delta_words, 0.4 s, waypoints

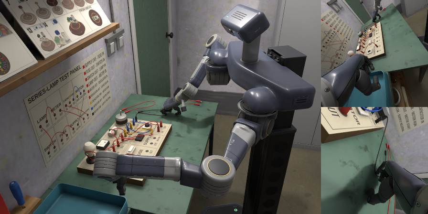R 21 872 1426, 5 93 37, -99 0 13, 31, tips 16 15 109, 15 79 110, 6 43 74, -10 40 67, -22 39 60. L -163 715 695, 0 100 0, 4 0 -100, 10, tips 18 -30 106, 18 -65 108, 6 -44 75, -10 -40 66, -21 -39 59. Base. Camera 874, -2 50 87, 100 5 0

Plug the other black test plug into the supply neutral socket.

R left 39 up 40 away 9 cw 10 open 1t500499500i500500500m500500501r500500500l500500500 L right 0 open 1t500500500i500500500m500501501r500500500l500500500
